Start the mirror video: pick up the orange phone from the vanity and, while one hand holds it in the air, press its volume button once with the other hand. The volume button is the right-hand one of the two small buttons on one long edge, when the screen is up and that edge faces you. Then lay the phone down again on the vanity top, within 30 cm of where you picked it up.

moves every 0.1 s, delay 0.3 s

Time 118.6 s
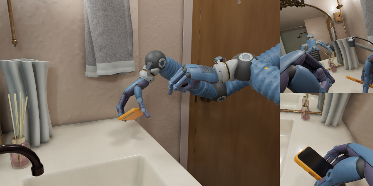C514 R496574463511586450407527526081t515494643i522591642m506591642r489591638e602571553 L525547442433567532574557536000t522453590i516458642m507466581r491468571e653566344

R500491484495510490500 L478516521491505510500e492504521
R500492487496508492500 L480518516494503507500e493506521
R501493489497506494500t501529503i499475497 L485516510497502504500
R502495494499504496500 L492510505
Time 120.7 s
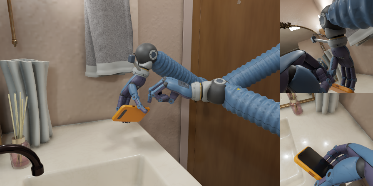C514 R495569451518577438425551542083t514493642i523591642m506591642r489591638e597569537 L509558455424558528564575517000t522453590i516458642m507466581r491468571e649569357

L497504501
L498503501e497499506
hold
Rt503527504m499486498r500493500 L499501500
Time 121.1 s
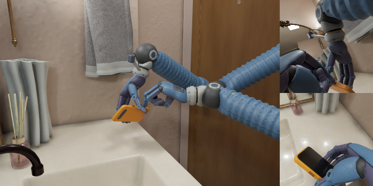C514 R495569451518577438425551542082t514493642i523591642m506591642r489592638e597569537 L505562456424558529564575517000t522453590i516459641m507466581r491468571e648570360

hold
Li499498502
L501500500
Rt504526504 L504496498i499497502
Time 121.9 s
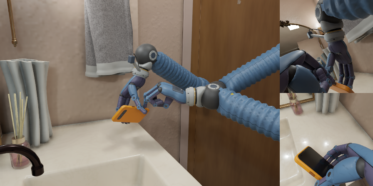C514 R495569451518576438425551541082t515494643i523591642m506591642r489592638e597570538 L506561456424558529564575517000t522453590i515458642m507466581r491468571e648570358

R504505515506490511500 L514483485504498496500e501492485
R505505515506489512500 L514486483505498495500e503495486
R505507516506489512500t499527504r500493500 L512488482505498495500e504496487
R504506516506489513500 L510488481506497494500e503496489
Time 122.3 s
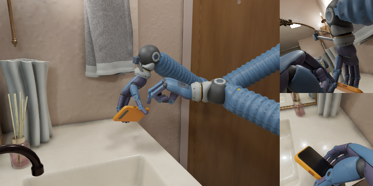C514 R495571456515582444416540536082t516494643i523591642m506591642r489591638e599571545 L511556452426560530566572521000t522453590i515458642m507466581r491468571e650568352

R504506516506488513500 L509490481506497494500e503496490
R505508516506488512500 L508493482506497494500e503497491
R505507515506489512500 L508492482506497495500
R505507515506489512500 L507494482506498495500
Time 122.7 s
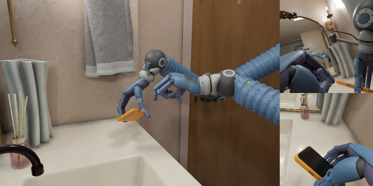C514 R496575464507589454405520523082t515494643i523591643m506590642r489591638e604572557 L515552444430563532571564530000t522453590i515458642m507466581r491468571e652566346

R504508516506489512500e513499527 L507495483506498494500
R505509516506489512500 L506495482506497494500
R505510517506489512500 L505495482505497494500
R505510516505488512500 L505496484505497495500e502496493
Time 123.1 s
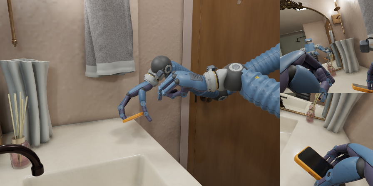C514 R497580471498593463400500507082t515494643i523591643m506590642r489591638e610572569 L518550437434566536575555538000t522453590i515458642m507466581r491468571e655566342

R505512516506488512500 L505496484505498495500
R505514516506489513500t499528504m500488499 L505497485505498495500
R505515516505489512500 L504497487505498496500
R505517515505490510500 L504497490504498496500
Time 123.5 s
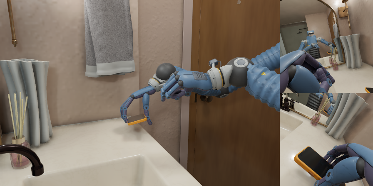C514 R498586479486595471402482488082t515493643i523591643m506590642r489591638e617571580 L520549430438568538577545545000t522453590i515458642m507466581r491468571e656565338

R504518512504492509500 L503497490503498497500
R503517508503495507500 L502498491502499497500
R503515504502497504500 L502498492502499498500
R502507501
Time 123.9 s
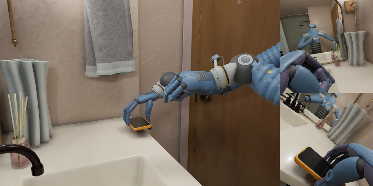C514 R499593486474594475410468471082t514493643i523590643m506590643r489591638e624571590 L522549425441570541578537550000t522453590i515458642m507466581r491468571e658565336

L502498498
R501500500
hold
Rt500521504i499482499m500491499r500495499
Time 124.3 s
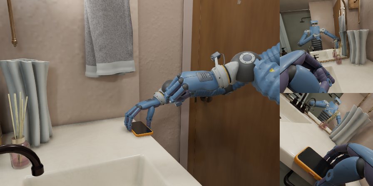C514 R499599488470592477413463467082t514493643i523590643m506590643r489591638e626572591 L522549423442570542579534552000t522453590i515458642m507466581r491468571e658565335

Rt500507502i500494500m500497500r500498500
Rt500499501i500501500m499500500r500501500
Rt500499502m500501500
Rt501503501i500501500r500501500
Rt500501499i500501500m500501501r500501500
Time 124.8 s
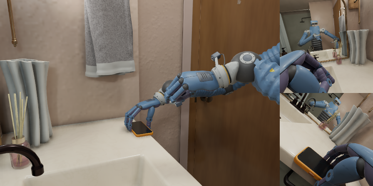C514 R499599488470592476413463467083t514492643i523591643m506591642r489591638e626572591 L522549423442570542579534552000t522453590i515458642m507466581r491468571e658565335

Rt500495498i500503500m500504501r500504500
Rt500491498i500508500m499510501r500508500
R501499499t501494499i500508500m499510500
Rt501492498i500505499m500508499r501504499
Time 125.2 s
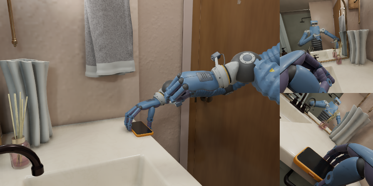C514 R499599488470592476413463467086t514491643i523593643m506592642r489593638e626572591 L522549423442570542579534552000t522453590i515458642m507466581r491468571e658565335

Rt501498499m500501499
Rm500498500
Rm500497500r500501500
hold
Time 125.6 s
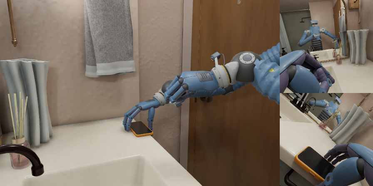C514 R499599488471593477413464467103t515484643i523600642m506603642r489600638e626572591 L522549423442570542579534552000t522453590i515458642m507466581r491468571e658565335

R501497500
R502491500500500501500
R504484500499500502500
R505479501498500502500
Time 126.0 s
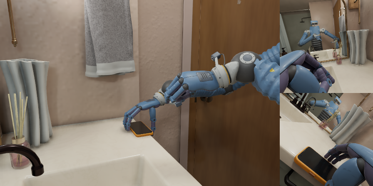C514 R499599488471593477413464467102t515483641i523600642m506600642r490601638e626572591 L522549423442570542579534552000t522453590i515458642m507466581r491468571e658565335

R504477501498499502500
R496481497499499502500
R486487493499500502500
R479493490 L501499499
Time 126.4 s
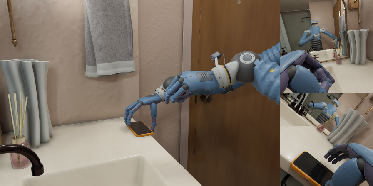C514 R500592488468591474414461468102t515483641i523600642m506600642r490601638e626570593 L522549423442570542579534552000t522453590i515458642m507466581r491468571e658565335

R477497490
R480498492
R487496494t500500501
R499488499t499505502
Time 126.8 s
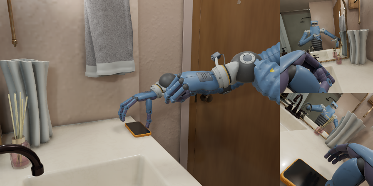C514 R492589485467591474414459468103t515483641i523600642m506600642r490601638e621570587 L522549422442570542579534552000t522453590i515458642m507466581r491468571e658565335

R511480503500500502500t499509503
R522475503501500506500 L501498500
R529472502501501510500t500501500e517503517
R532473499500501513500t500499499
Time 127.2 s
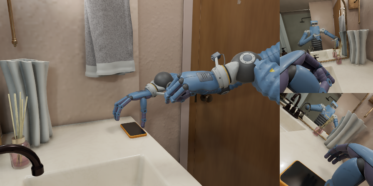C514 R490585484467591474415459468103t515483642i523600642m506600642r490601638e619569586 L522549422442570542579534552000t522453590i515458642m507466581r491468571e658565335

R530475498500501515500 L502498499
R528478498501501515500
R526479497501501514500
R523481497501501512500 L501498499
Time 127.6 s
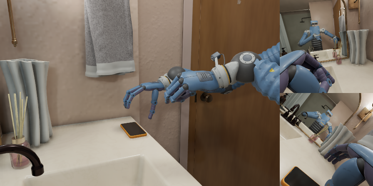C514 R502574485450583475423444469102t515484641i523600642m506600642r490601638e628572593 L522549423442570542579534552000t522453590i515458642m507466581r491468571e658565335

R519485498501501509500
R511490499500501505500
hold
hold
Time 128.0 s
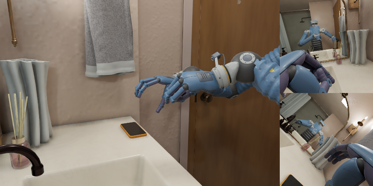C514 R511566484436573477434432469102t515483641i523600642m506600642r490601638e636579593 L522549422442570542579534552000t522453590i515458642m507466581r491468571e658565335

hold
R502498499
hold
hold
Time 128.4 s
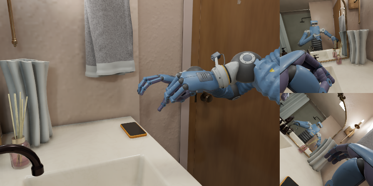C514 R511565484435572477434431470102t515483641i523600642m506600642r490601638e637580593 L522549423442570542579534552000t522453590i515458642m507466581r491468571e658565336

hold
hold
hold
hold
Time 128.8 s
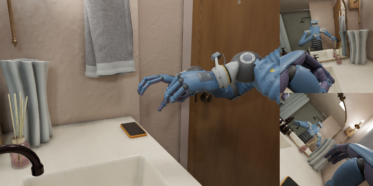C514 R511565484435572477434431470102t515483641i523600642m506600642r490601638e637580593 L522549422442570542579534552000t522453590i515458642m507466581r491468571e658565335

hold
hold
hold
hold
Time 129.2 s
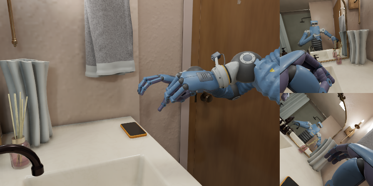C514 R511565484435572477434431470102t515483641i523600642m506600642r490601638e637580593 L522549422442570542579534552000t522453590i515458642m507466581r491468571e658565335

done
